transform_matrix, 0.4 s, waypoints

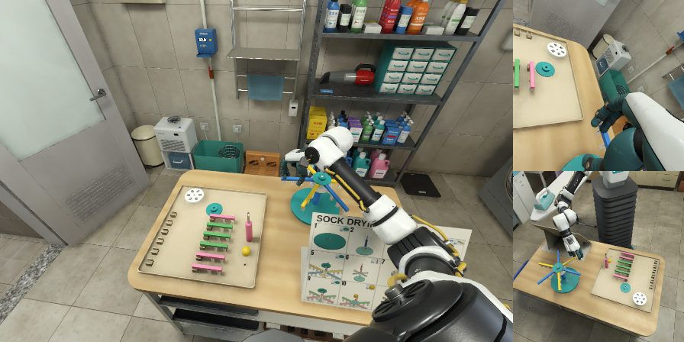R 486 -434 250, 0 1 -100, 98 22 0, 38, tips 15 20 124, 24 74 125, 6 74 125, -10 40 66, -22 39 60. Base. Head -30 42. Camera 64 -48 790, 64 -37 -67, -50 -87 0
matrix: -0.217 0.976 -0.005 0.486 0.976 0.217 0.015 -0.434 0.015 -0.001 -1.000 0.250; gripper: 0.038; thumb: 0.015 0.020 0.124; index: 0.024 0.074 0.125; middle: 0.006 0.074 0.125; ring: -0.010 0.040 0.066; little: -0.022 0.039 0.060
base: 0.000 0.000 0.000
head: -0.524 0.731

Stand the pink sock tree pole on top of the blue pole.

matrix: -0.596 0.803 -0.007 0.489 0.803 0.597 0.002 -0.260 0.006 -0.004 -1.000 0.259; little: -0.021 0.039 0.060
base: 0.000 0.000 0.001
